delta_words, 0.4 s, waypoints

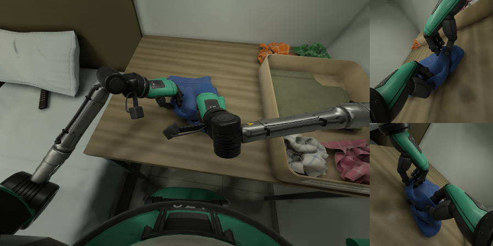R 50 399 257, -1 97 25, -5 -26 97, 1, tips 19 42 123, 20 60 126, 4 57 125, -13 51 122, -27 52 110. L -44 418 304, 16 98 8, -88 18 -44, 2, tips 16 -44 121, 22 -61 126, 4 -61 126, -12 -55 122, -27 -56 109. Base. Head 2 52. Camera 1252, -1 87 49, 100 1 0

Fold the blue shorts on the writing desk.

R left 4 up 23 away 1 ccw 3 tipright 2 close 1t502531483i500476490m501490495r501500500l500500500 L left 10 up 27 near 9 ccw 5 tipleft 1 close 2t504473485i498522491m500513494r500501500l500500500 B500500500
